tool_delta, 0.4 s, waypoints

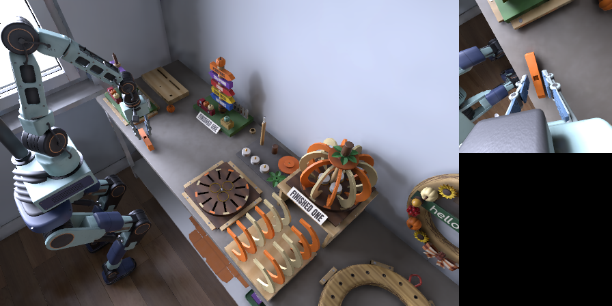R -398 1000 918, 0 100 1, 85 0 53, 35. Base. Camera 1053, -1 78 62, 100 1 0

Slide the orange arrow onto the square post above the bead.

R496501527500500500500 B500500500
